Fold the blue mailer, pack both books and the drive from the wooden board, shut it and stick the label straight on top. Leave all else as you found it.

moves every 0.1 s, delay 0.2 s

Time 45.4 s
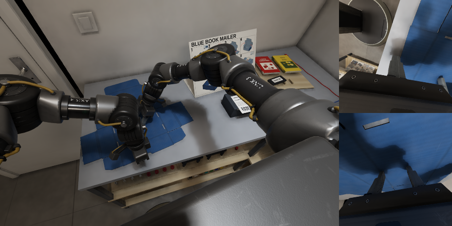C554 R460669363456588480542500409060e539577352 L472664311503600494458507591000e416567305

L500521503e507512500
R502514500 L499523502
L499516503
L497509506
L496503510
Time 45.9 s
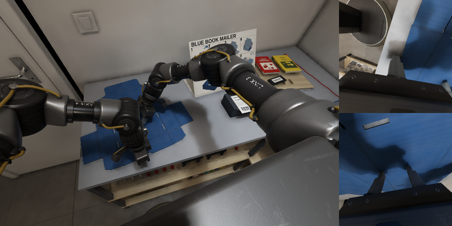C554 R460669363456588480542500409060e539577352 L472669311503600494458507591000e418570305

L496500510
L497496506
L498490505
L497484507
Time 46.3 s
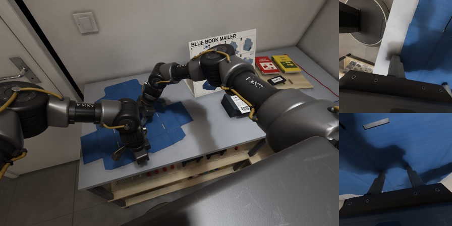C554 R460669363456588480542500409060e539577352 L471671313504600493458508590000e418571305

L495479510
L493476515
L491474520
L489475525
